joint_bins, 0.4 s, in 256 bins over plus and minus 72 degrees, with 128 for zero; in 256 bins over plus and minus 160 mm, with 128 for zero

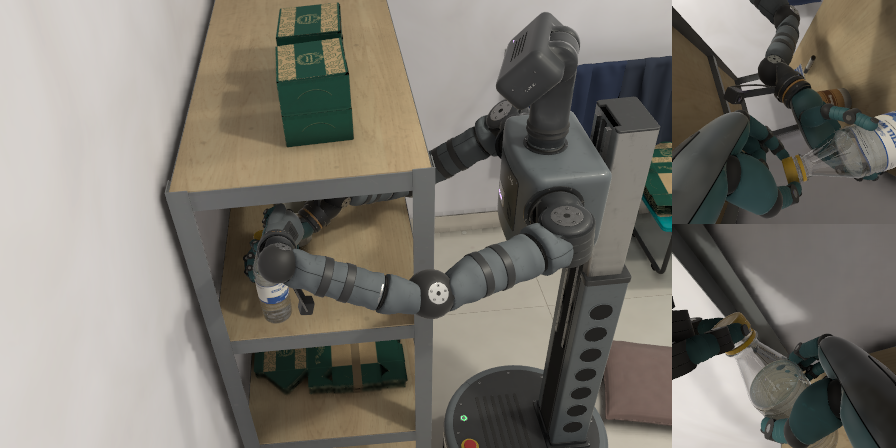R joints 52 11 -43 85 30 -48 87, 605 86 114, 23 87 -44, 97 -26 0, 53, tips 15 13 125, 20 80 126, 4 83 125, -12 82 122, -28 78 109. L joints 85 25 -43 41 116 -89 -134, 600 86 217, 63 -61 -49, 68 73 -3, 15, tips 15 -26 124, 15 -67 125, 7 -45 63, -10 -43 56, -22 -42 50. Torso joints 665. Camera 439 1040 1030, 2 -77 -64, -100 5 -8

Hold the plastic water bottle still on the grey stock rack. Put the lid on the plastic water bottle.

128 128 128 128 128 128 128 101 128 128 128 128 128 128 128 128 128 128 128 128 128 128 128 117 132 135 138 133 134 118 51 127 135 129 127 120 130 128 128 128 128 128 128 128 128 128 128
